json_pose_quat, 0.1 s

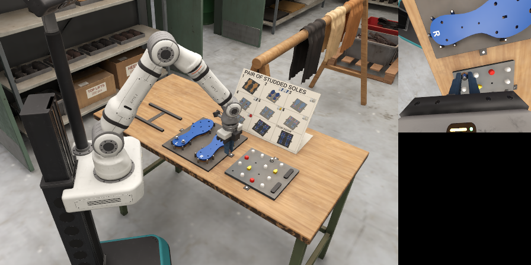R 550 45 85, 1 0 -100, 83 55 1, 15. Base. Camera 228 -1059 1022, 14 79 -59, 99 -17 0
{"arm": {"position": [0.550, 0.045, 0.085], "rotation": [0.005, 0.474, 0.881, 0.002], "gripper": 0.015}, "base": [0.000, 0.000, 0.000]}

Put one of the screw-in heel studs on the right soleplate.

{"arm": {"position": [0.500, 0.081, 0.087], "rotation": [0.004, 0.267, 0.964, 0.003], "gripper": 0.000}}
